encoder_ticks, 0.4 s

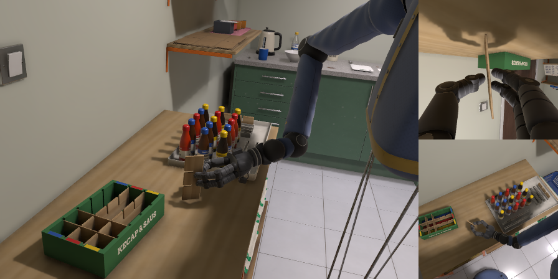R joints 53 53 -125 117 53 -16 -42, 608 -119 89, 77 59 -25, -61 79 2, 11, tips 0 -18 177, 15 16 178, -15 16 178. Torso joints 921. Base. Camera 288 879 663, 26 -88 -39, -95 -31 7
2655,2652,626,3380,2648,1862,1569,11,0,-18,177,15,16,178,-15,16,178,921,0,0,2048

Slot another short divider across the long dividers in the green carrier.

2601,2648,666,3353,2679,1917,1545,11,0,-17,177,15,16,178,-15,16,178,921,0,0,2048
